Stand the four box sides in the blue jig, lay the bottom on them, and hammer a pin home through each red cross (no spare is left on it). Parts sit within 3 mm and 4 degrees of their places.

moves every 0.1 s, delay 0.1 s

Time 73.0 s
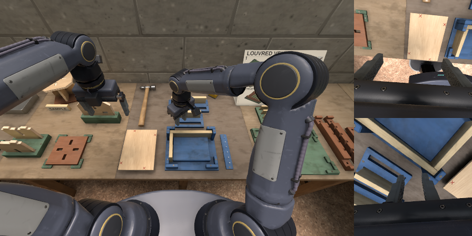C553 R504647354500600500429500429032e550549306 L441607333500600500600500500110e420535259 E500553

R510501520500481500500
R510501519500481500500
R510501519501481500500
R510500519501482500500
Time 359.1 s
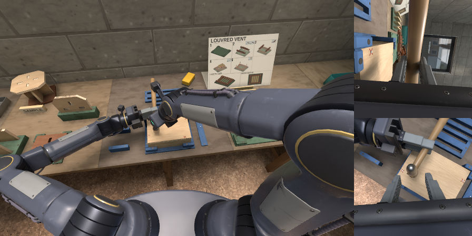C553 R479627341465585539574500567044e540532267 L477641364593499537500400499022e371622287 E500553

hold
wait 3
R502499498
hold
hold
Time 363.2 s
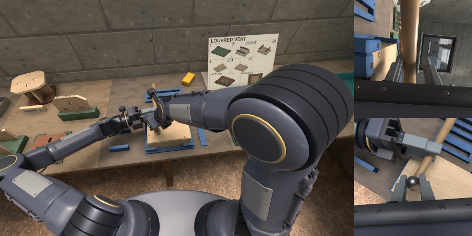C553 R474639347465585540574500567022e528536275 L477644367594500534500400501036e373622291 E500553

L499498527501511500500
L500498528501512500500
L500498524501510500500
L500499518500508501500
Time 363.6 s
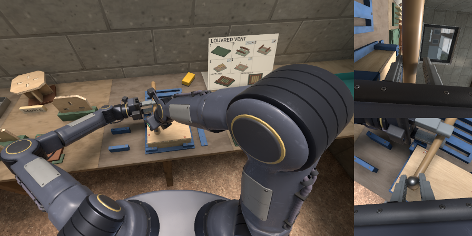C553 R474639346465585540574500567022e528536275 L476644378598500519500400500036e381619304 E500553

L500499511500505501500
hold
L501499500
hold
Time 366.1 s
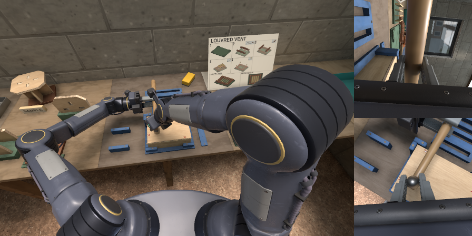C553 R474639346465585539574500567022e527536274 L476644382599500513500400500027e384619308 E500553

hold
R502499499
hold
hold
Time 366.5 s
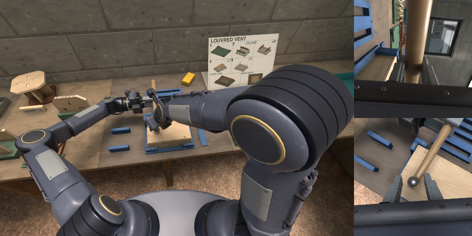C553 R474639346465585539574500567040e528536275 L476644382599500513500400500027e384619308 E500553

hold
R503496497
R506489494e503496488
R513479490e508493477 L501496499
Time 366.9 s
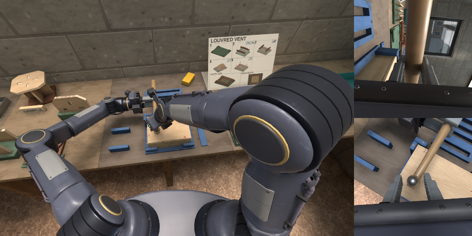C553 R475637345465585539574500567040e529535272 L476644382599500513500400500027e384619308 E500553

R522472484e518490469 L501492499
R527475485e525491473 L501488499
R525487490 L501486499
R517497495 L501486500498500499500
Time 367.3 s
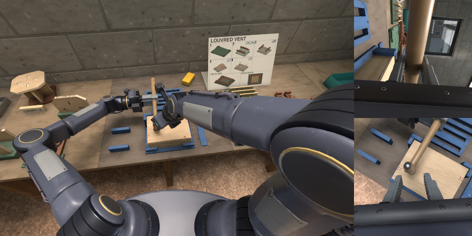C553 R484628340464585539574500567040e537532262 L476640382599501514501400498028e384616308 E500553

R508500498 L501487500
L501489499
hold
hold
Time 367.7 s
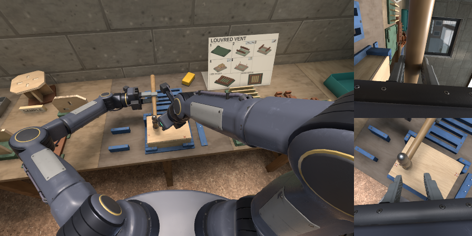C553 R486628340465585539574500567040e539531262 L476637382599500514500400499028e383614307 E500553

L501499499498500499500
hold
B498498504
B494491515
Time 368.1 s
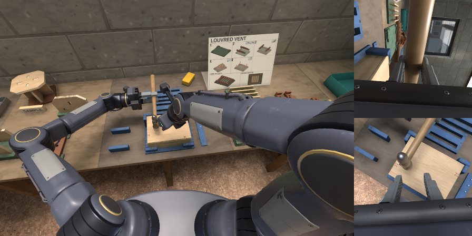C553 R486628340465585539574500567040e539531262 L476637382599499514499400500028e384615307 E500553

B488482531
B482472546
B477465558
L501498498498500500500 B475460566
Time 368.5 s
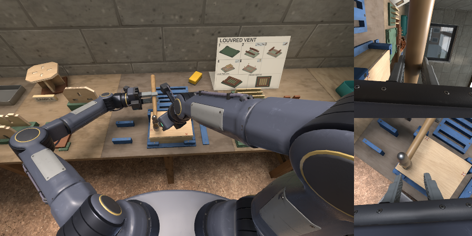C553 R487628339465585539574500567040e539531261 L476637382599499514500400499028e384615307 E500553

B473457572
B473456572
B475459567
B478464560
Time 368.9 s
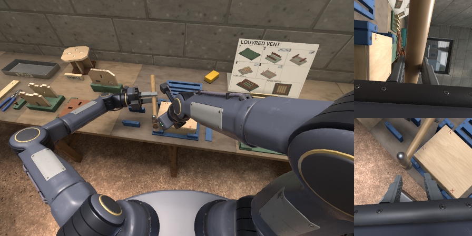C553 R486628340465585539574500567040e539531262 L476637383599500514500400500028e384615308 E500553

B482472547
B487480534
B493490517
hold
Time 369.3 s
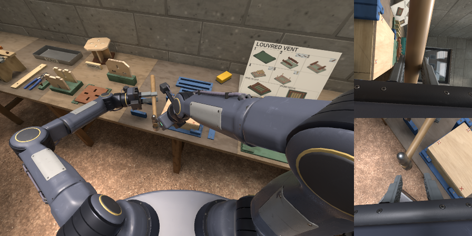C553 R486628340465585539574500567040e538531263 L475637383599500514500400500028e383615308 E500553

hold
hold
hold
hold
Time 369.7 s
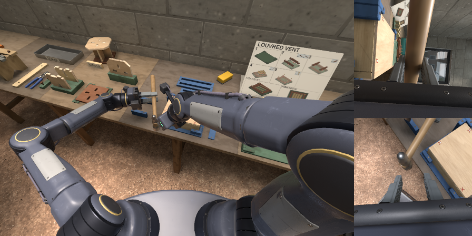C553 R486628340465585539574500567040e539531262 L476637382599500513500400500028e384615307 E500553

hold
hold
R508502502500498500470
R518505506500496500500
R532509513500493500500
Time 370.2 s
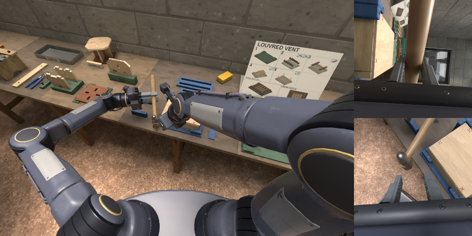C553 R488629341464585538573500569040e542531264 L476637382599500514500400500028e384615308 E500553

R542512518500491501500
R547514521500489501500
R550515521500488500500
R549515521500489500500
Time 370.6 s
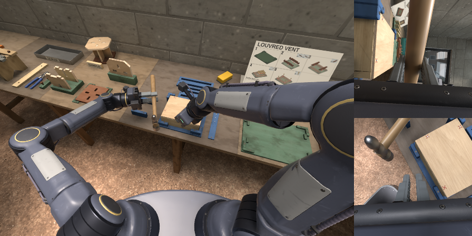C553 R505634348459585533563500578009e555534276 L476637382599500514500400500028e383614307 E500553

R550516522500489500500
R550515522501489500500
R551515521501488500500
R551516521500488500500
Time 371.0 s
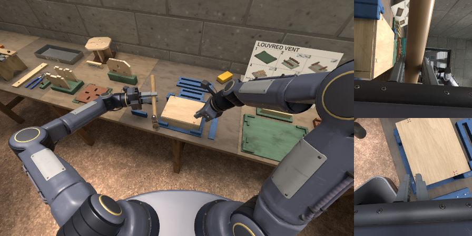C553 R526641358454585526549500587009e564539286 L476637382599500514500400500028e383614307 E500553

R549517521500489500500
R546523520500489500500
R539530516500490500500
R528541511500493500500
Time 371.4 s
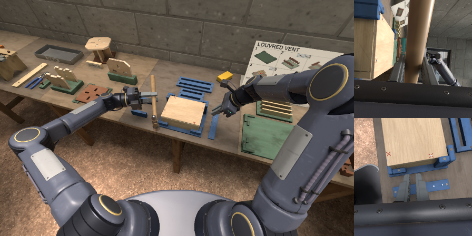C553 R545649366450585518534500594009e571548300 L476637382599500514500400500028e383614307 E500553

R514547505
R505540501
R501526499
R500512499
